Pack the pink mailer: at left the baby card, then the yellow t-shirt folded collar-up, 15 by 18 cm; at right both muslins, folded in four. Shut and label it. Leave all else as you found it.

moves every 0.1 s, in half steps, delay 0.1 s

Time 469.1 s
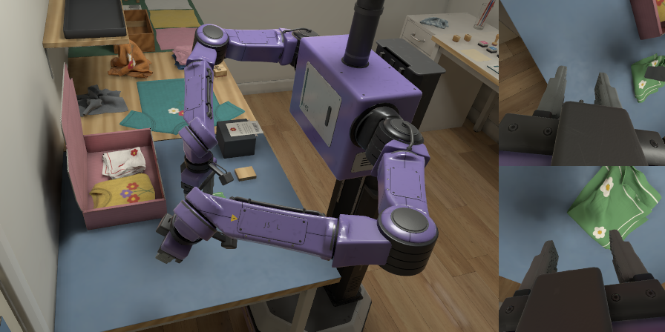C539 R482698449501600503544497590069e482623529 L470678394464587533530478593039e573625363

R481568506502522500500e499538496
R481578506502522500500
R487572505500516500500
R494556501
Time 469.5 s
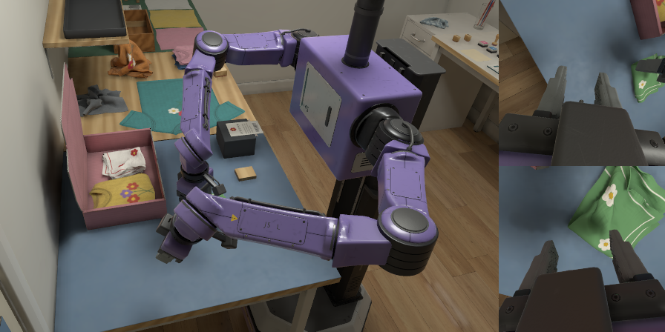C539 R479710450502600504555496583069e482630527 L470678394464587533530478593039e573626363

R498544500
R500536500
R500532502e502522498
R500528500e502524498
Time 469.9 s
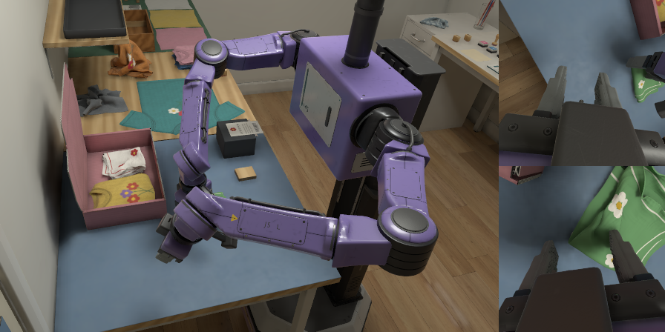C539 R479718450502600503557496582069e483633526 L470678394464587533530478593039e573626363

R500520500
R500514500
hold
hold
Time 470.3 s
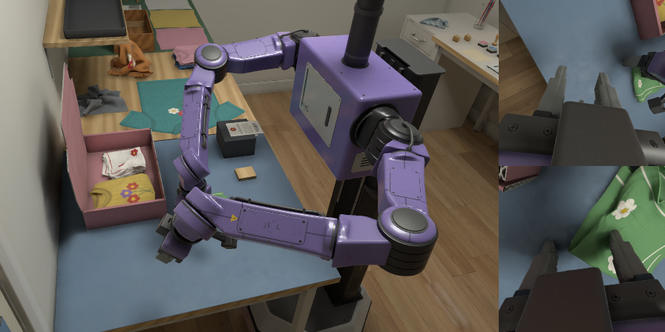C539 R479721450502600503557496582069e483635526 L470678394464587533530478593039e573626363

hold
hold
R502506502500500500493
R503506504
R503506505500500500494
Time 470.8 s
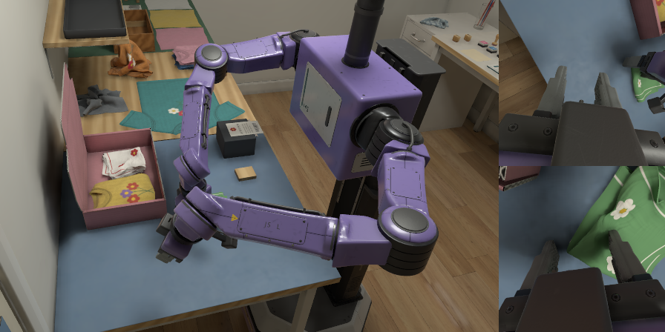C539 R479721450502600504557496582062e483635526 L470677394464587533530478593039e573626363

R506506507
R506506507500500498494
R506506509
R504506507500500498490
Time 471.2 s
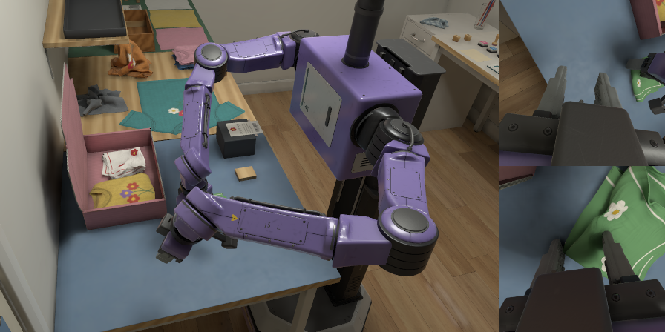C539 R480721451503600504557495582050e482635527 L470678394464587533530478593039e573626363

R506506509502500500490
R504506507502500500497
R506506509
R504506509502500500493
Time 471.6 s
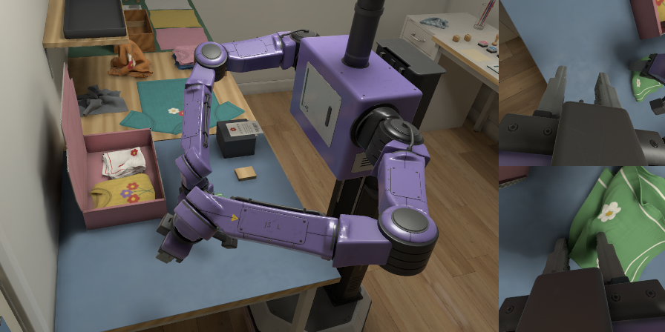C539 R481721452503600505557494582037e482635527 L470678394464587533530478593039e573626363

R506506509
R504506509502500498495
R504506509504500497500
R504506507504500497493
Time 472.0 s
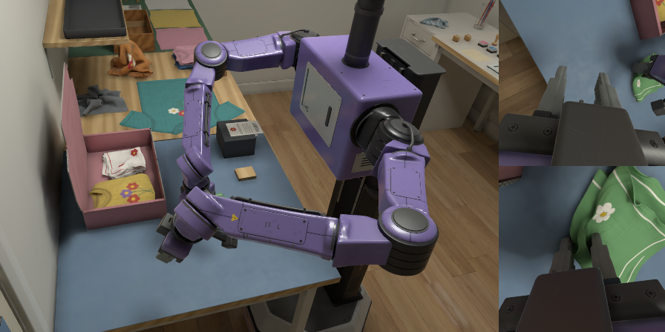C539 R481721453504600506557493582025e482634528 L470677394464587533530478593039e573626363

R506506509504500497500
R504506507
R504506507
R503506505502500500500
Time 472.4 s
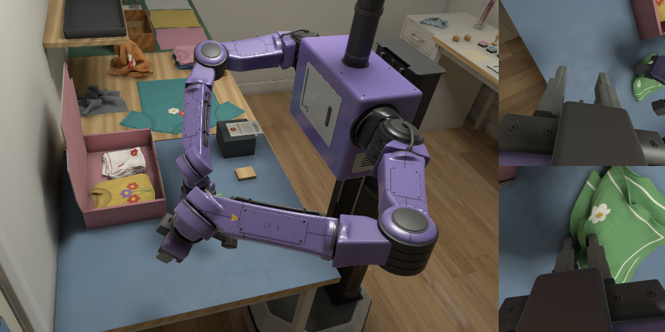C539 R482721454506600507557491582018e482634528 L470678394464587533530478593039e573626363

hold
R501506504502500500503
R500506502
R500506502500500500497
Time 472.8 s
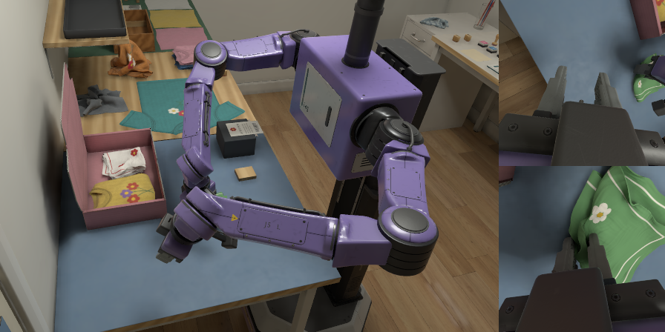C539 R482721455506600508557490582021e482634527 L470678394464587533530478593039e573626363

hold
hold
hold
R501506504500500500494
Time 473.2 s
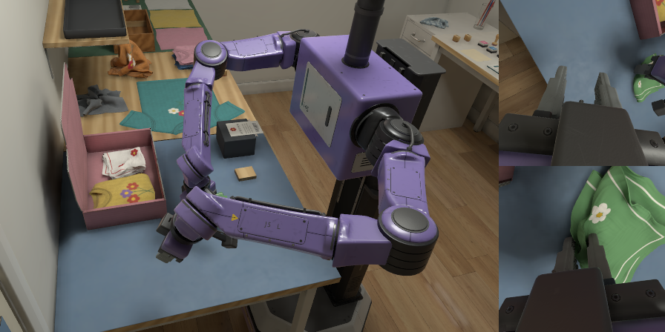C539 R482721455506600508557490582018e482634527 L470677394464587533530478593039e573626363

R503504505
hold
hold
R501506504
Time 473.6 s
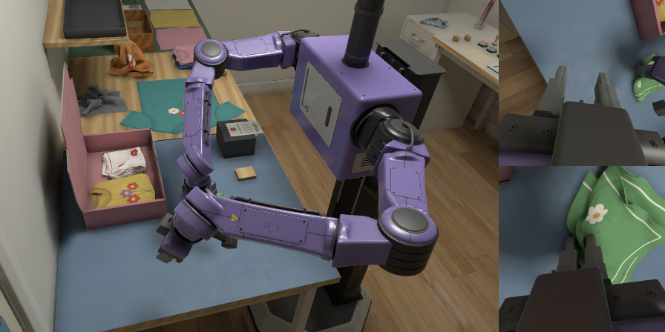C539 R483721455505600508557490582013e482633528 L470678394464587533530478593039e573626363

hold
hold
R503504505498500500496
R503502505
R503500505498500502500
